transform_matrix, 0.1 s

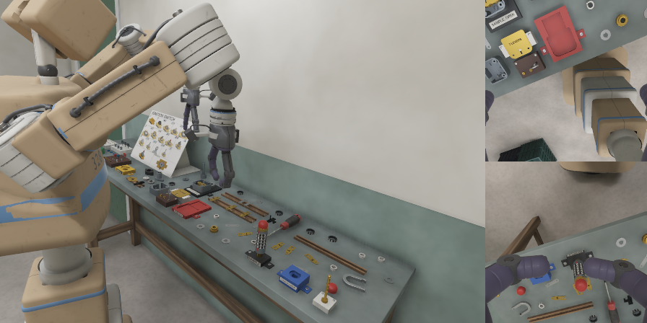R 364 -185 290, 0 0 -100, 0 100 0, 27, tips 0 -22 130, 0 22 131. L 400 206 326, 0 0 -100, 0 -100 0, 126, tips 0 75 146, 0 -74 147. Base. Camera 122 -792 569, 42 85 -32, 90 -42 7
right matrix: -1.000 0.000 -0.003 0.364 0.000 1.000 -0.001 -0.185 0.003 -0.001 -1.000 0.290; gripper: 0.027; thumb: 0.000 -0.022 0.130; index: 0.000 0.022 0.131
left matrix: 1.000 0.000 -0.002 0.400 0.000 -1.000 -0.001 0.206 -0.002 0.001 -1.000 0.326; gripper: 0.126; thumb: 0.000 0.075 0.146; index: 0.000 -0.074 0.147
base: 0.000 0.000 0.000

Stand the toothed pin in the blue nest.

right matrix: -1.000 0.000 -0.002 0.363 0.000 1.000 -0.001 -0.184 0.002 -0.001 -1.000 0.290; gripper: 0.026; thumb: 0.000 -0.021 0.130
left matrix: 1.000 0.000 -0.002 0.399 0.000 -1.000 0.000 0.206 -0.002 0.000 -1.000 0.327
base: 0.000 -0.004 0.119
